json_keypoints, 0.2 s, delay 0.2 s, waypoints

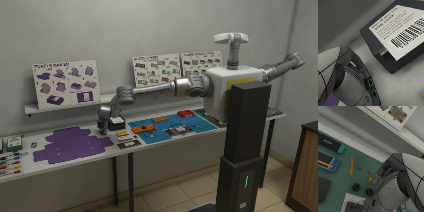R 459 -460 154, 0 0 -100, 97 -24 0, 17, tips 16 28 122, 18 74 123, 7 47 81, -10 43 72. L 636 616 6, -1 0 -100, -100 2 1, 27, tips 15 -21 122, 17 -80 124, 7 -48 80, -11 -43 71. Base. Camera -1137 1080 896, 83 -43 -35, -45 -89 2
{"right": {"points": [458.9, -459.6, 273.6, 441.3, -455.0, 153.6, 477.0, -464.0, 153.7], "thumb": [15.9, 27.5, 121.9], "index": [17.5, 74.2, 123.3], "middle": [6.8, 47.0, 80.5], "ring": [-10.5, 43.2, 71.8]}, "left": {"points": [636.6, 615.4, 126.0, 612.6, 616.0, 6.1, 659.3, 615.1, 5.9], "thumb": [14.8, -20.8, 121.9], "index": [16.6, -80.1, 123.7], "middle": [7.0, -47.5, 80.0], "ring": [-11.0, -43.3, 71.0]}, "base": [0.0, 0.0, 0.000]}

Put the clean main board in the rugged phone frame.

{"right": {"points": [458.9, -459.5, 273.6, 441.3, -455.0, 153.6, 476.9, -463.9, 153.7], "thumb": [15.8, 27.8, 121.8], "index": [17.0, 74.1, 123.5], "middle": [6.8, 47.3, 80.3], "ring": [-10.5, 43.2, 72.1]}, "left": {"points": [636.3, 615.3, 121.9, 613.0, 616.1, 1.9, 659.6, 615.1, 1.9], "thumb": [14.7, -21.9, 121.9], "index": [16.2, -80.3, 123.6], "middle": [7.0, -47.5, 80.1], "ring": [-11.0, -43.2, 71.1]}, "base": [-0.3, 0.3, 0.000]}
